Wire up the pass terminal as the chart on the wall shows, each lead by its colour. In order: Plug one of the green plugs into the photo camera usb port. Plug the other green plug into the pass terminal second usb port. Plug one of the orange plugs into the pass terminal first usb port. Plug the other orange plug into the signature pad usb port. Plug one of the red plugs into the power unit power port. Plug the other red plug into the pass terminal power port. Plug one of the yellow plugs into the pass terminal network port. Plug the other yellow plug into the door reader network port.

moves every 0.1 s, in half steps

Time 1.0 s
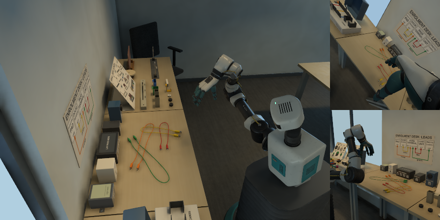C535 R553677527500600500410500457096t515488623i521606624m504606625r487607622l472604602e603692576

R504494497
R504488497e494500499
R504478497e496490501
R508466499500500502500e486484499
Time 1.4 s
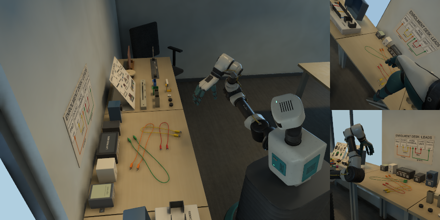C535 R553675527500600500410500457096t515488623i521606624m504606625r487607622l472604602e603691576

R508454499e464482494
R506442499e507452505
R514424501499500504500e597394519
R527414505497500507500e613388520
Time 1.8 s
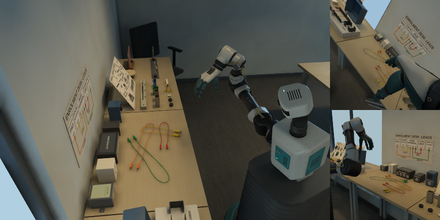C535 R556662528498600499410498457096t515488623i521606624m504606625r487607622l472604602e610679578

R532416509495502509500e565422511
R521432506495500509500e512462508
R509444503e505462507
R491460494502500498500e492458503
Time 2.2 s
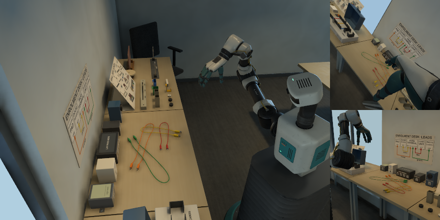C535 R559649530494600497410493457096t515488623i521606624m504606625r487607622l472604602e620665579

R470480481505500491500e478450500
R468484477505500491500e471456499
R481474485503500493500e482458501
R493460493e489460504
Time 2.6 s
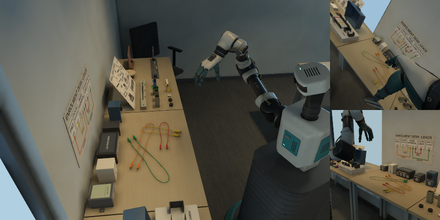C535 R554645527500600499410500457096t515488623i521606624m504606625r487607622l472604602e618653580

R499454496e501454504
R501454496e507452503
R499454496e513448502
R497456494e503458504
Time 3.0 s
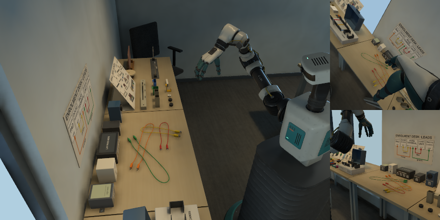C535 R554637527500600500410500457096t515488623i521606624m504606625r487607622l472604602e621641580

R497456494e503454504
R497458494e502454502
R499462496e492468503
R499472494500500500500e458506505
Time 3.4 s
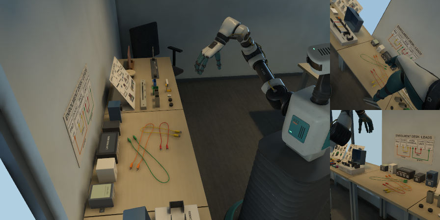C535 R554629527500600500410500457096t515488623i521606624m504606625r487607622l472604602e623631580

Re460516505
Re480508502
R499498494502500500500e496502499
Re498500500
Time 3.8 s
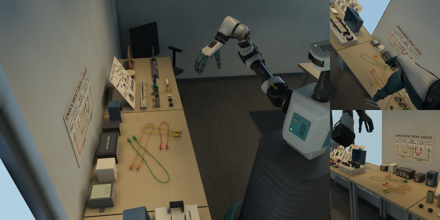C535 R553629527500600500410500457096t515488623i521606624m504606625r487607622l472604602e619632581

hold
hold
Rm500497500
Ri498500500m500480498r500487501l500497502
R499494496i496500500m500452483r500460494l502476507
